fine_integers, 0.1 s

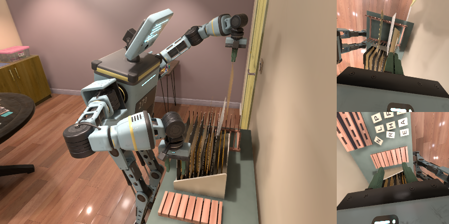R 420 -416 1076, 1 1 -100, -99 -10 -1, 50. L 526 299 1309, -5 2 -100, 99 10 -5, 1. Base. Camera 647 -995 1686, -34 80 -49, 93 36 -5
41970,-41560,107618,-23249,20949,32,5011,52640,29851,130856,-20769,-22924,290,83,0,0,0

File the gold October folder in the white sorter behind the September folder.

41937,-41567,107538,-23254,20954,53,5011,52889,24507,130756,-20818,-22974,372,0,-10,-1,0
